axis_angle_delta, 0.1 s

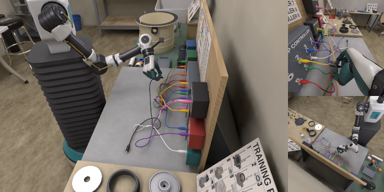R 501 -353 944, 45 -31 -84, -58 -82 -1, 2, tips 17 34 106, 19 57 109, 7 45 63, -10 43 55, -23 42 51. Base. Camera 260 -1226 1583, 13 76 -64, 98 -21 -5

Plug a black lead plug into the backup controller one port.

position: 0.1 0.1 0.0; rotation: 0.45 -0.89 -0.04 0.1; gripper: 0.0; thumb: 0.1 0.9 -0.5; index: 0.2 -1.2 -0.7; middle: 0.0 0.0 0.0; ring: 0.0 0.0 0.0; little: 0.0 0.0 0.0
base: 2.0 3.5 -1.8
